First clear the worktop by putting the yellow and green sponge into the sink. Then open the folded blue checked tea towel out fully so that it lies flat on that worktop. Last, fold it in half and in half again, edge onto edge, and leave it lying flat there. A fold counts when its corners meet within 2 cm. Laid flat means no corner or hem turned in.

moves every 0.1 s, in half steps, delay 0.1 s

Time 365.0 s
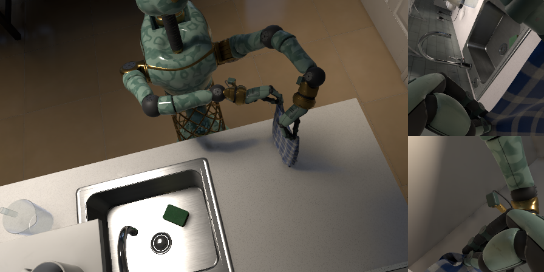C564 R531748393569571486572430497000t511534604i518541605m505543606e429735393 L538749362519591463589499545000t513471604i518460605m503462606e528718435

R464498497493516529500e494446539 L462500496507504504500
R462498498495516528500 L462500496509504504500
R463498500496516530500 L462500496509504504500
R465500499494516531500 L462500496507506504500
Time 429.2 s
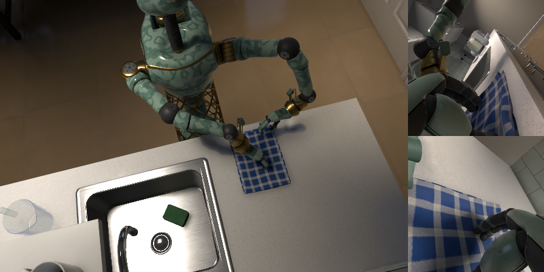C564 R513813367501600499583499445070t513498605i518581605m503581605e440757394 L526808397463588470583546533039t513487604i518434605m503434605e542735435

Rt500501500 L496510507
Rt500501500 L497508505
Rt500499500 L497508505
hold
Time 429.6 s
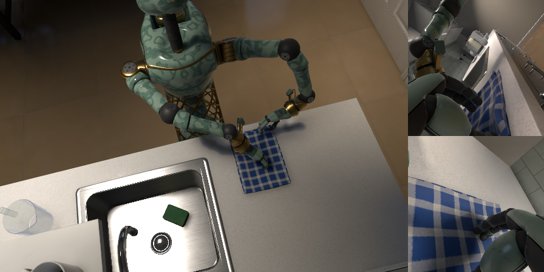C564 R513813367501600499583499445070t513499604i518581605m503581605e440757394 L526810398463588470583546533038t512485604i518434605m503434605e543736435

Rt500499500 L496498501t502504501
Rm501500500 L496492501t503505501
L498484501t503505501
L498478501
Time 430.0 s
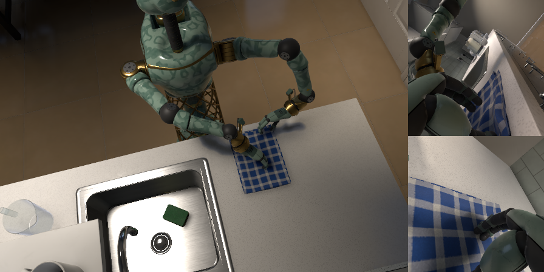C564 R513813367501600499583499445070t513498604i518581605m503581605e440757394 L526810398463588470583545533039t512486604i518434605m503434605e543735435

L500478500t500501500e498490507
L499478498t499499500
Rt500501500 L499484498
Rm499500500
